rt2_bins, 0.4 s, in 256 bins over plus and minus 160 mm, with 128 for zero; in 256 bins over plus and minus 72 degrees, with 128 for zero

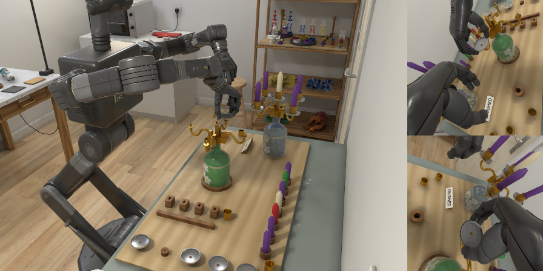R 451 90 1016, 1 -6 -100, 51 86 -5, 49, tips 15 14 125, 24 77 125, 6 78 125, -10 43 56, -22 42 51. L 380 258 1056, 0 0 -100, -64 76 0, 47, tips 14 -16 124, 24 -78 125, 6 -77 125, -10 -40 66, -21 -39 60. Base. Camera 805 -1046 1571, -32 82 -48, 93 36 -2

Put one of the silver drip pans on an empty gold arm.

0 128 128 124 128 128 128 164 128 128 128 128 128 128 128 128 128 128 128 128 128 128 128 128 128 128 128 128 128 132 128 128 128 128 128 128 128 128 128 128 128 128 128 128 128 128 128 128
